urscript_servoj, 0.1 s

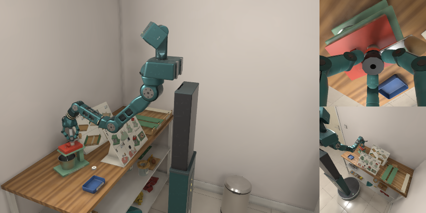R joints 1 38 77 7 -75 170, 642 7 1058, 1 -1 -100, -98 -18 -1, 30, tips 0 -23 152, 20 12 153, -21 12 152. Torso joints 821. Base. Camera -343 1187 1861, 28 -89 -37, -95 -31 2
servoj([0.0100, 0.6660, 1.3420, 0.1219, -1.3128, 2.9605])
rq_move(202)
set_thumb([0.000, -0.023, 0.152])
set_index([0.020, 0.012, 0.153])
set_middle([-0.021, 0.012, 0.152])
set_torso([0.821])
set_base([0.000, 0.000, 0.0000])

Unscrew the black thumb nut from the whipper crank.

servoj([0.0381, 0.6743, 1.3217, 0.2639, -1.3395, 2.7560])
rq_move(224)
set_thumb([0.000, -0.017, 0.149])
set_index([0.010, 0.006, 0.148])
set_middle([-0.012, 0.007, 0.148])
set_base([0.000, 0.000, -0.0001])
